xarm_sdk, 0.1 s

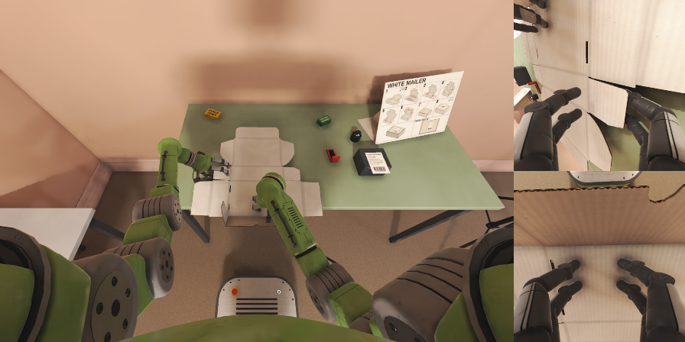R 442 -45 18, 18 0 -98, 1 100 0, 52, tips 18 -34 147, 18 34 146, -18 34 146, -18 -35 146. L 595 160 43, 11 -64 -76, 10 77 -63, 54, tips 19 35 147, 18 -35 147, -18 -35 147, -18 34 147. Base. Head 0 57. Camera 100 1 822, 54 0 -84, 0 -100 0
right.set_servo_cartesian([441.9, -44.8, 17.8, -179.9, 10.3, 179.4])
right.set_gripper_position(352)
right.move_thumb(18.4, -34.4, 146.9)
right.move_index(18.4, 33.8, 146.0)
right.move_middle(-18.4, 34.1, 146.3)
right.move_ring(-18.4, -34.9, 146.5)
left.set_servo_cartesian([594.7, 160.5, 43.0, -140.3, 8.3, 179.5])
left.set_gripper_position(362)
left.move_thumb(18.5, 35.1, 146.7)
left.move_index(18.4, -34.6, 146.6)
left.move_middle(-18.4, -34.6, 146.5)
left.move_ring(-18.4, 34.1, 146.6)
base.move(0.0, 0.0, 0.0)
head.move(0.0, 57.2)

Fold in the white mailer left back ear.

right.set_servo_cartesian([443.0, -46.2, 9.1, -179.8, 6.7, 179.4])
right.set_gripper_position(363)
right.move_thumb(18.4, -34.4, 147.2)
right.move_index(18.4, 35.3, 146.8)
right.move_middle(-18.4, 34.4, 147.0)
right.move_ring(-18.4, -33.8, 146.5)
left.set_servo_cartesian([596.2, 153.7, 53.6, -143.8, 5.7, 179.6])
left.set_gripper_position(358)
left.move_thumb(18.5, 34.7, 146.7)
left.move_index(18.4, -34.5, 146.5)
left.move_middle(-18.4, -34.6, 146.6)
left.move_ring(-18.4, 34.3, 146.6)
base.move(0.1, 0.0, 0.0)
